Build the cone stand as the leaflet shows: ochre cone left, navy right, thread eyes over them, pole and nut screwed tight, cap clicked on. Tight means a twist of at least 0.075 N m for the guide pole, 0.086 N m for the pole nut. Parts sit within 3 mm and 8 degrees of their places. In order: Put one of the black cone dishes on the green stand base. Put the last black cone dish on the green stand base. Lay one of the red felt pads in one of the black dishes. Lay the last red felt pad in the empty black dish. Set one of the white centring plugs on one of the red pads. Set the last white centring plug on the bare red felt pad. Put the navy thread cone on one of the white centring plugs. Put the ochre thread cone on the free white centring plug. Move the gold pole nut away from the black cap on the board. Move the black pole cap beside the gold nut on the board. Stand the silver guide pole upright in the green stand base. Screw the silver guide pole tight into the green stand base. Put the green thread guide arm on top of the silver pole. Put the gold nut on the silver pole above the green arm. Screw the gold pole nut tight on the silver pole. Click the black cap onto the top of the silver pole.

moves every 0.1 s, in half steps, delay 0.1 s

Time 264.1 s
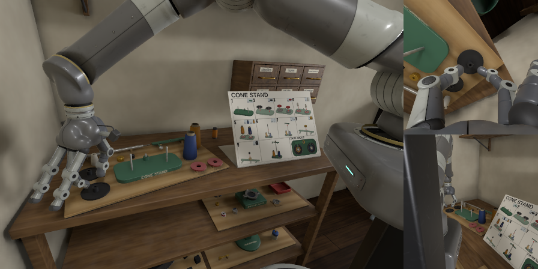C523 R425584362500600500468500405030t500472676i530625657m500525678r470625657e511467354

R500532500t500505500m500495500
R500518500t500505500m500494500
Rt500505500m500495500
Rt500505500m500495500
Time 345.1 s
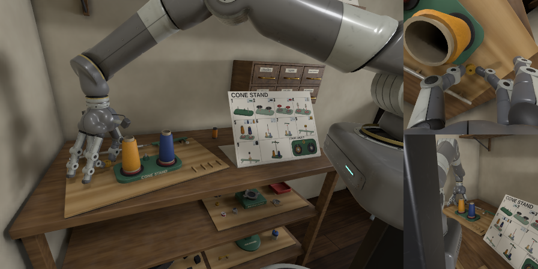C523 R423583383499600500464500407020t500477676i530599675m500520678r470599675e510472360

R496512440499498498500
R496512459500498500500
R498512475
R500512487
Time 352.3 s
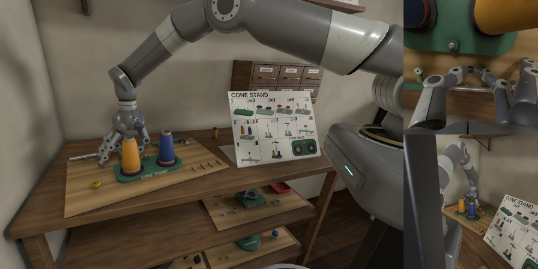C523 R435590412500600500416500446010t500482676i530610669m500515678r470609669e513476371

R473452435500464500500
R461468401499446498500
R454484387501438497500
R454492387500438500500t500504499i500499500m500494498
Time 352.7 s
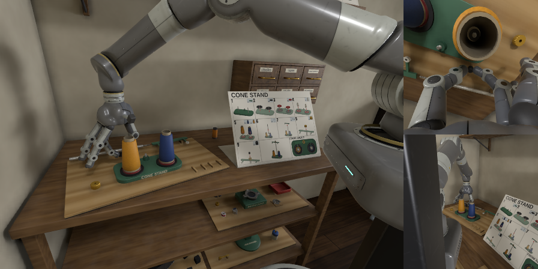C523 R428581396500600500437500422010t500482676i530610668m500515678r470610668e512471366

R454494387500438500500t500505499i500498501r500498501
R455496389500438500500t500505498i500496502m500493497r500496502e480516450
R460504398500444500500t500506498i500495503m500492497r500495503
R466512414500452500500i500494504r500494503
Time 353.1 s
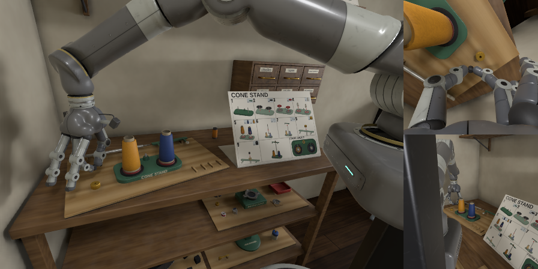C523 R418580372500600500480500402009t500482676i530608669m500515678r470607669e508473355

R475520441500466500500t500505498i500494503r500495503
R484526461498478501500i500495503r500496503
R492526477498488501500i500497501m500494498
R497522491t500503499i500502499m500495499r500502499
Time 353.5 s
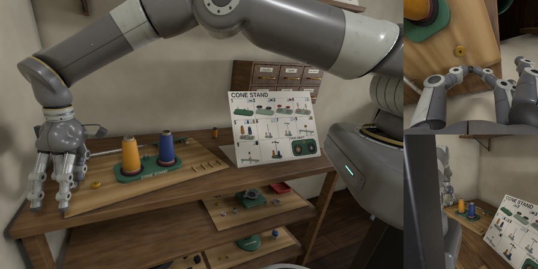C523 R413585360501600500504500400009t500482676i530601673m500515678r470602673e505480350

R499516498i500506497r500505497
R500510500i500507496m500495498r500506496
Ri500506497r500505497
hold
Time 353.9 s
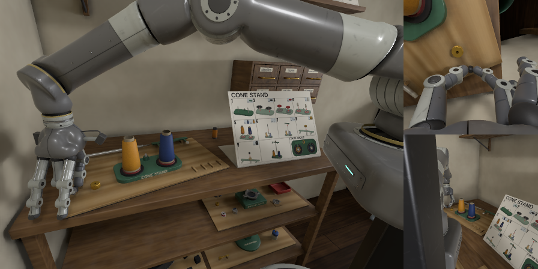C523 R413588359500600500504500400009t500482676i530606670m500515678r470606670e504482349

R500500500i500503498r500503498
hold
hold
hold
R501508502
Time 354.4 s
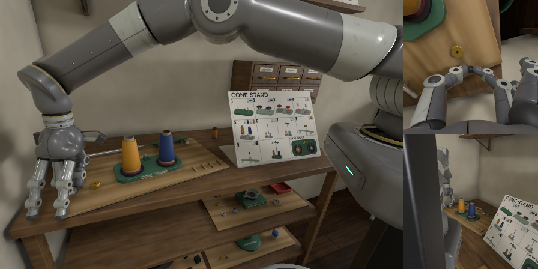C523 R413588359500600500504500400009t500482676i530610668m500515678r470610668e504482349

R503516503t500502499m500496499
R503514503t500501500m500499500
R501506502t500499500m500501500
Rt500498500m500502500
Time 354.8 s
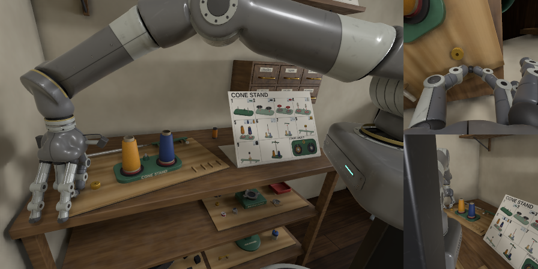C523 R413591359500600500504500400010t500482676i530610668m500516679r470610668e504483350

Rt500496500m500503500
Rt500495500m500504500
Rt500492500i500507495m500509500r500507495
Ri500511493r500511492
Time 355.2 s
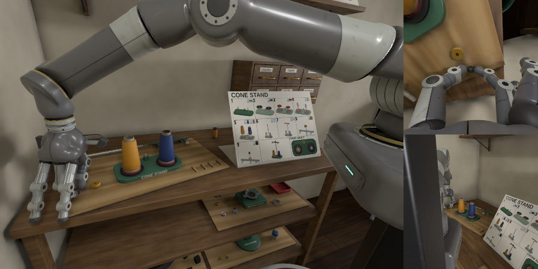C523 R413591359500600500504500400018t500478676i530610668m500519679r470610668e504483350

Ri500511492r500511492
Ri500508494m500502500r500508493
Ri500505496r500505496
hold
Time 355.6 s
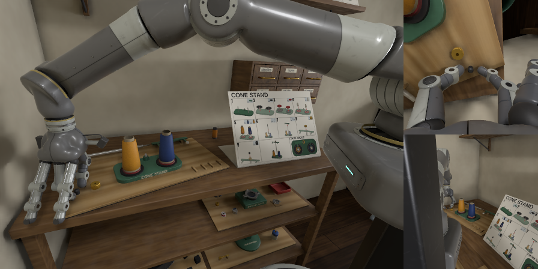C523 R413591359500600500504500400030t500473676i530623659m500526679r470622659e504483350

Ri500501499
R500498500
R500494500
R500490500i500502498
Rr500500499
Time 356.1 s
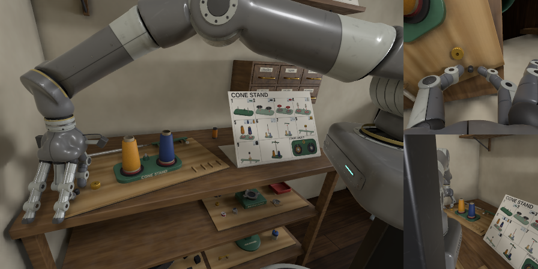C523 R413590359500600500504500400030t500473676i530623659m500526679r470624657e504483350

hold
Rr500501499
hold
Rt500499500
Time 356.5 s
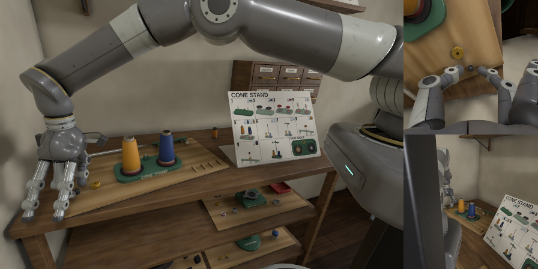C523 R413589359500600500504500400030t500473676i530623659m500526679r470625656e504483350

Rt500490503i500498501m500509502r500495505
Rt500469506i500491507m500528505r500484512
Rt500449504i500480514m500549504r500475518
Rt500444498i500475514m500551499r500476516
Rt500461495m500536495r500479511
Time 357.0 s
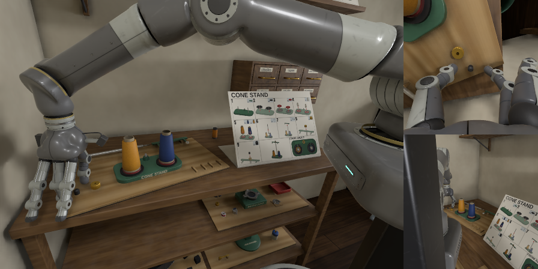C523 R413589359500600500504500400078t500449682i530610669m500550684r470612667e504483350

Rm500522494
Rt500488495i500496500
Ri500498500
R500494500t500496498
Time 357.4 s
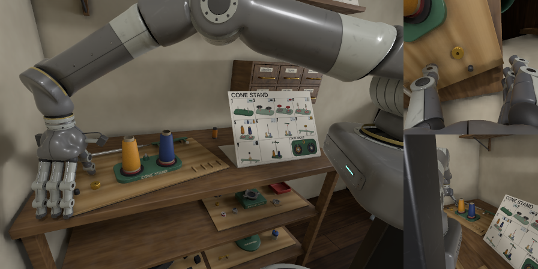C523 R413589359500600500504500400152t500411678i530592678m500589679r470591678e504483350

R501472502500498500500
R502444506t500504500i500495500m500496500r500495500
R503416520503494501500t500512500i500487500m500488500r500488500
R506406540503490501500r500488500
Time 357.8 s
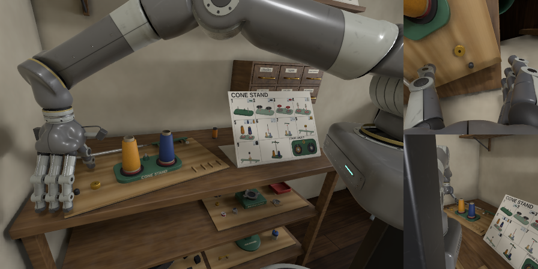C523 R413583360500600500505500400152t500408676i530589678m500590678r470590678e505479350

R508416565504484499500t500510500i500488500m500489500r500489500
R510436588506480498500t500508499i500488500m500489499r500489499
R513460604506476500500t500507500i500488500m500489500r500489500
R514474612506472500500t500506500i500488500m500489500r500489500
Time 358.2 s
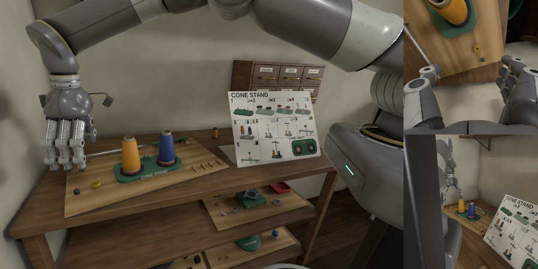C523 R415565373499600503517503401130t500421676i530573678m500575678r470574678e509470355

R514480614506472500500t500507500i500488500m500488500r500488500
R513486610507474502500t500507499i500488500m500488500r500488500
R512500602506476504500t500508499i500488500m500489500r500488500
R510516590505478502500t500509499i500488500m500488500r500488500
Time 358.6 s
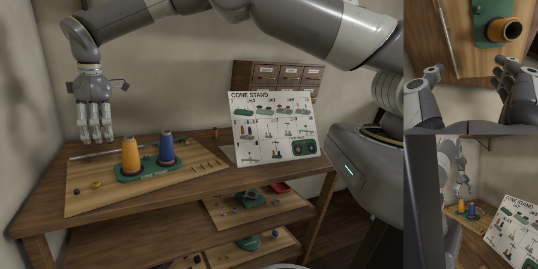C523 R418561398497600507537508408108t500429677i530558678m500560678r470560678e512471365

R505530568504484501500t500510500i500488500m500488500r500488500
R501540544503490501500t500511500i500488500m500488500r500488500
R499544528503494501500t500511500i500488500m500488500r500488500
R499546522t500511500i500488500m500488500r500488500
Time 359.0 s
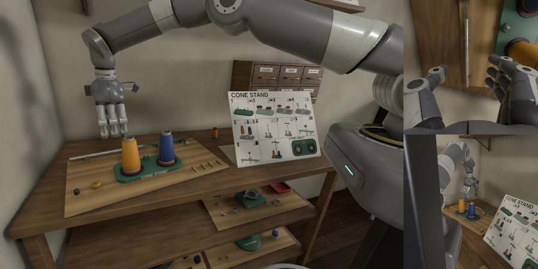C523 R419566413495599509549510413085t500439676i530544678m500547678r470546678e513476373

R499544515503498501500t500510500i500488500m500488500r500488500
R498540511t500512500i500488500m500488500r500488500
R498532505t500512500i500495500m500488500r500489500
R497522503t500512500i500495500m500494500r500495500
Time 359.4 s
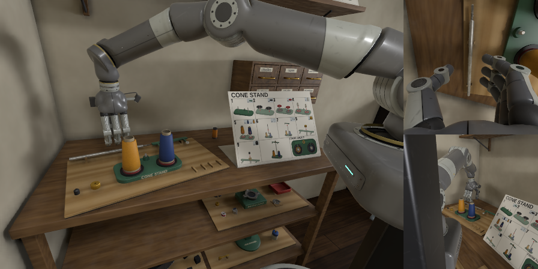C523 R419576417494599510551512415059t500451676i530531678m500533678r470532678e512483375

R498516501t500512500i500496500m500495500r500495500
R500510500t500512500
R500504500t500512500i500498500r500498500
Rt500502500i500498500m500498500r500498500
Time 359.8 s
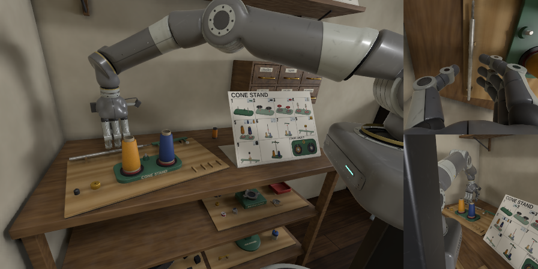C523 R418580417494599510551512415038t500464676i530525678m500525678r470525678e511485375

Rt500503499i500497499m500497499r500497499
Rt500501500i500499500m500499500r500499500
Rt500505499i500499500m500499500r500499500
Rt500506499i500499500m500499500r500499500
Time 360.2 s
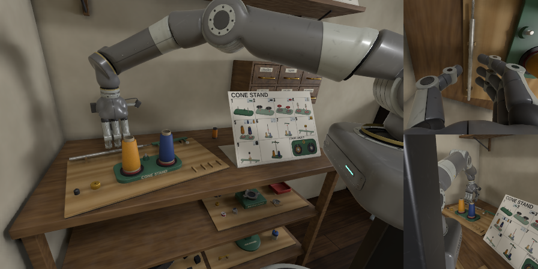C523 R418580417494599510550512414030t500469676i530523678m500523678r470523678e511485375

Rt500500501i500501500m500501500r500501500
Rt500501500i500502500
R500502500
R498514501t500501500r500501500
R496528501500498500500
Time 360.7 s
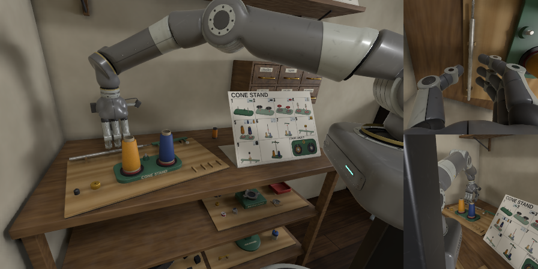C523 R418580417494599510550512414029t500472676i530524678m500524678r470524678e511485375

R496534501
R496532501t500503500i500496500m500496500r500496500
R497528503t500505500i500495500m500495500r500495500
R499524503m500495500
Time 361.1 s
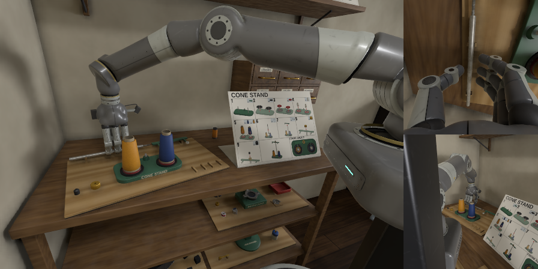C523 R418587418494599510551512415027t500473676i530524678m500524678r470524678e510491375

R499514503t500504500i500495500m500495500r500495500
R500504500t500504500i500495500m500495500r500495500
Rt500504500m500495500r500495500
Rt500504500i500495500m500495500r500495500
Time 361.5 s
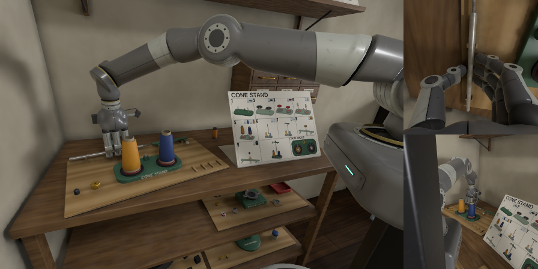C523 R417590418494599510551512415016t500478676i530518678m500518678r470518678e509494376

Rt500504500i500495500m500495500r500495500
Rt500504500i500495500m500495500r500495500
Rt500499500i500495500m500499500r500499500
Rt500508497i500496498m500495498r500496498
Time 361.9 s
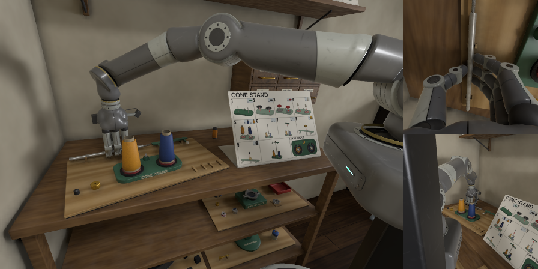C523 R417590418494599510551512415009t500481676i530513679m500513679r470513679e509493376

Rt500517493i500493496m500491496r500492496
Rt500524488i500489494m500487494r500488494
Rt500523489i500489495r500488495
Ri500488495
R500498500m500487495
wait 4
R500496500
hold
hold
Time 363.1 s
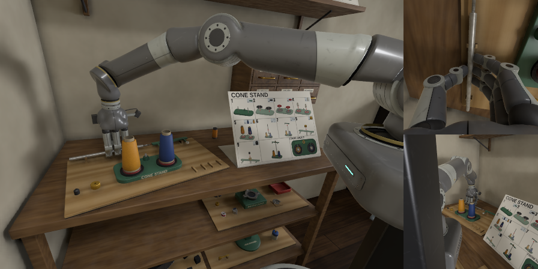C523 R417590418494599510551512415006t500483675i530512677m500512678r470512678e509493376

hold
R504470501500498500500
R516440503502494495500
R546430518509480484500
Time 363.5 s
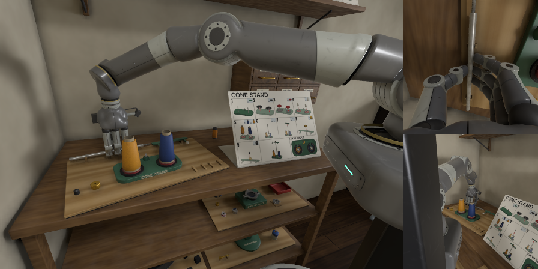C523 R418588418494599510552512415006t500483675i530512677m500512678r470512678e510491376

R574438529519466474500
R573444527527460469500
R557446518535458467500e508446470
R524448502544462468500e496468453
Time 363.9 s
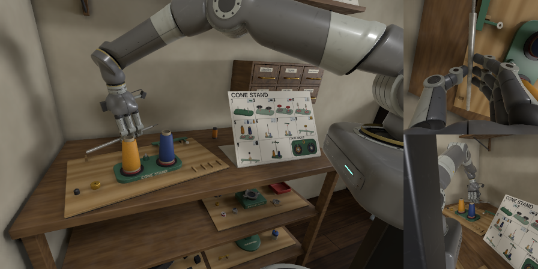C523 R431574424506597524571513430006t500483675i530512677m500512678r470512678e513475372

R494448489552466473500
R472446476556468478500
R465446468557472482500
R475448464558476484500
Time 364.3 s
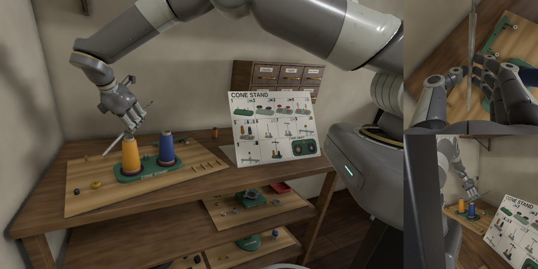C523 R432563423513580559589517458006t500483675i530512677m500512678r470512678e511469358

R492450460560480483500
R520454453560484479500
R545460448559488475500
R565466450554494473500
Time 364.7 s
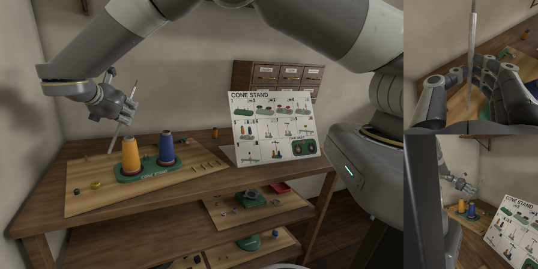C523 R430551415510546588596518480006t500483675i530512677m500512678r470512678e507470335

R576472452548496473500
R567482462539498478500
R551490471530498483500e504516450
R534500482521500488500
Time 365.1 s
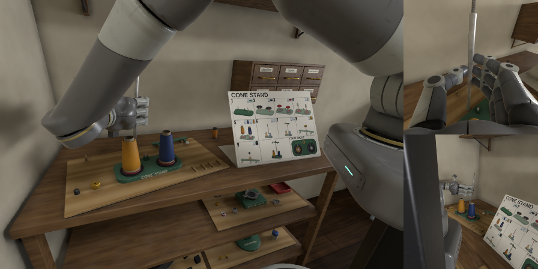C523 R445544405510512599599505489006t500483675i530512677m500512678r470512678e509471316

R521506488513500493500
R511506494508500497500
R504506499
hold
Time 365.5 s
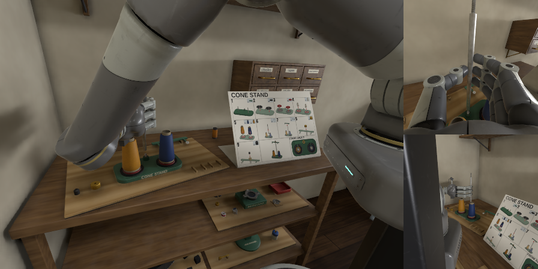C523 R450545402509500600600500491006t500483675i530512677m500512678r470512678e509474311

hold
R502500499
hold
hold
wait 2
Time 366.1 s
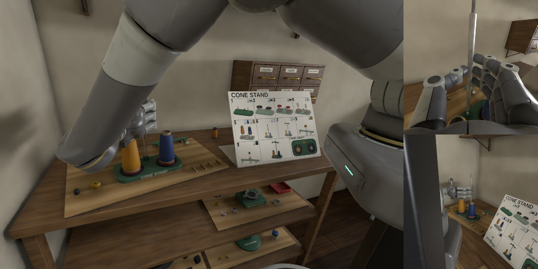C523 R450546402510500600600500490006t500483675i530512677m500512678r470512678e509475311

R500500500
R500506500
R500510500
R499510498502500499500
R501508497
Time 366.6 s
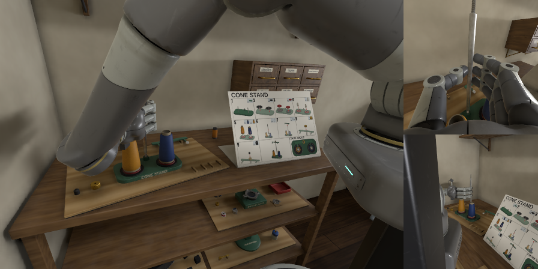C523 R450547402510500600600500490006t500483675i530512677m500512678r470512678e508476311

R500510500
R500510500
R500510500
R500506500
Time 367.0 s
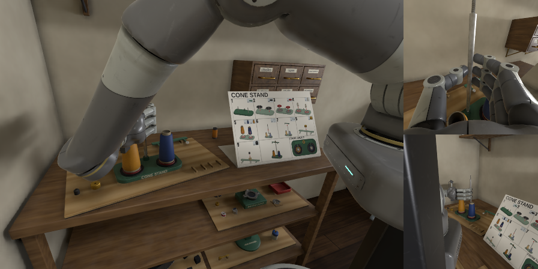C523 R450550402510499600600500490006t500483675i530512677m500512678r470512678e508478310

hold
hold
Rt500521490i500489496m500486494r500487495
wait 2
Rt500518493i500495498m500489496r500495498
Rt500499503i500509503m500509503r500520506
Rt500465510i500557506m500542508r500553507
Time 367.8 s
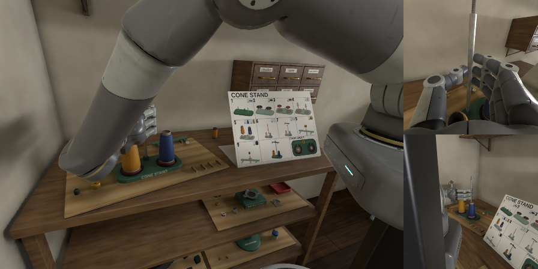C523 R450550402510499600600500490006t500483675i530513678m500512678r470512678e507479311

Rt500439506i500600487m500557505r500595490
Rt500437501m500558499r500586481
Rt500453494i500555479m500538494
Rt500471492i500520487m500527493r500524485
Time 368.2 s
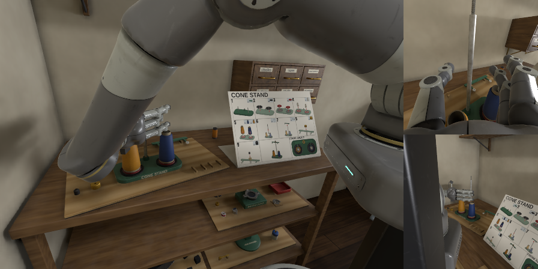C523 R450550402510499600600500490102t500437685i530597676m500563685r470594677e507479310

Rt500483494i500514489m500516495r500509493
Rt500490496i500511491r500508493
R500500487r500508493
R496500459
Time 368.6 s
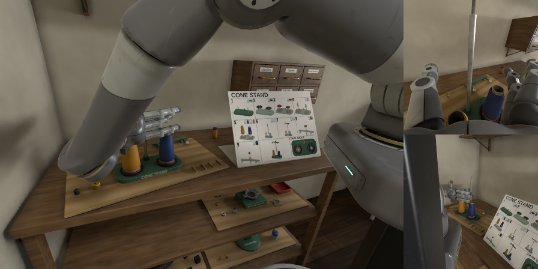C523 R450550402510499600600500490152t500410677i530621660m500589678r470618662e507479310

R495504455488504502500t500506499m500493500
R497514486466512506500t500511500m500488500
R499516522446520510500m500488500
R500512536439524513500t500510499m500489499
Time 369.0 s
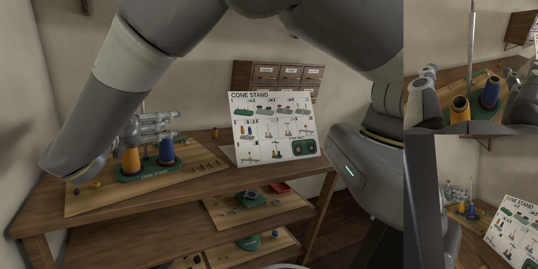C523 R449552395514511599599500486147t500414677i530624657m500583679r470624657e508475311

R499498534440528517500t500508499m500489499
R500480530441532519500t500507499m500489500
R500474525451528517500t500506499m500488500e523454596
R502478516469520513500t500507500m500487501e518470576
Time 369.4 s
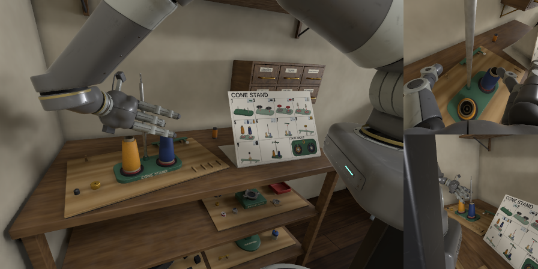C523 R450553402529553580594501465122t500424676i530624657m500569678r470624657e511462331

R501486508482514509500t500508500m500488500e513484561
R499488504486510507500t500509500m500488500e513488561
R502488506487510507500t500509500m500489500e514492565
R503488508487510507500t500509500m500488500e516496569
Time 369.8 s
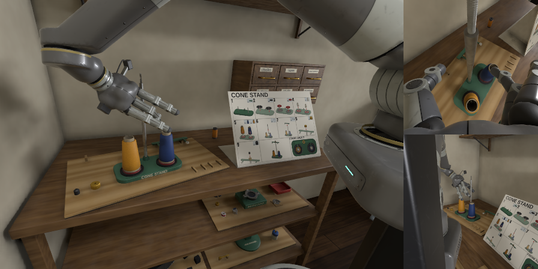C523 R450549404533568565589501454100t500432676i530624657m500555678r470624657e515458346

R499488504487510507500t500509500m500488500e517502572
R501490504487510507500t500510500m500488500e518510581
R503480508484516510500t500510500m500488500e523510583
R502460512471530521500t500510500m500488500
